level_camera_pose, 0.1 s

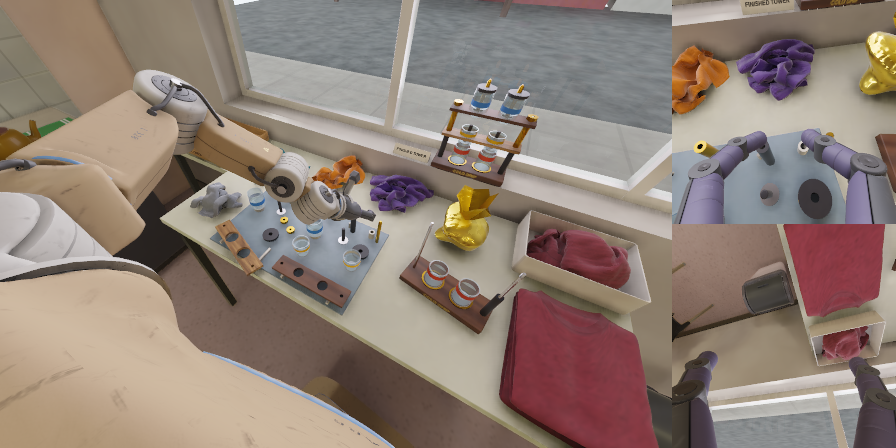R 603 256 20, 32 91 26, -63 0 77, 126, tips 0 -74 146, 0 74 147. L 69 495 501, 48 65 59, 78 0 -63, 33, tips 0 25 146, 0 -25 146. Base. Head 36 48. Camera 627, 0 74 67, 100 0 0
R651564255532591526437500577126t500500500i500500500 L517624375548565559578500437033t500500500i500500500 B500500500 E500500

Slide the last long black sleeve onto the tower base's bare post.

L514626380545564562580500440033
